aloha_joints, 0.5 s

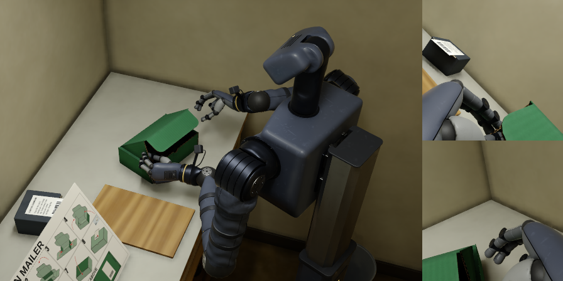R joints 21 54 -50 129 -3 -56 119, 507 -149 149, 45 60 -66, 86 -50 12, 39, tips 15 20 124, 24 74 125, 6 74 125, -10 41 65, -21 39 58. L joints 0 9 -43 102 -77 -68 161, 525 103 109, 96 -23 -17, -25 -96 -12, 0, tips 15 -40 124, 22 -55 126, 6 -54 123, -10 -43 56, -22 -42 51. Torso joints 780. Base. Camera -499 1075 1486, 45 -58 -68, -76 -64 4
[0.003, 0.158, -0.748, 1.782, -1.343, -1.185, 2.807, 0.00, 0.015, -0.040, 0.124, 0.022, -0.055, 0.126, 0.006, -0.054, 0.123, -0.010, -0.043, 0.056, -0.022, -0.042, 0.051, 0.366, 0.934, -0.865, 2.254, -0.052, -0.983, 2.075, 0.41, 0.015, 0.020, 0.124, 0.024, 0.074, 0.125, 0.006, 0.074, 0.125, -0.010, 0.041, 0.065, -0.021, 0.039, 0.058, 0.780, 0.000, 0.000, 0.000]

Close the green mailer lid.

[0.002, 0.162, -0.746, 1.781, -1.338, -1.183, 2.804, 0.00, 0.017, -0.057, 0.117, 0.021, -0.041, 0.120, 0.005, -0.051, 0.121, -0.010, -0.044, 0.056, -0.021, -0.042, 0.051, 0.922, 0.854, -1.014, 2.151, 0.716, -1.308, 1.490, 0.59, 0.015, 0.009, 0.124, 0.024, 0.085, 0.125, 0.006, 0.085, 0.125, -0.010, 0.040, 0.066, -0.022, 0.040, 0.059, 0.779, 0.000, 0.000, 0.000]
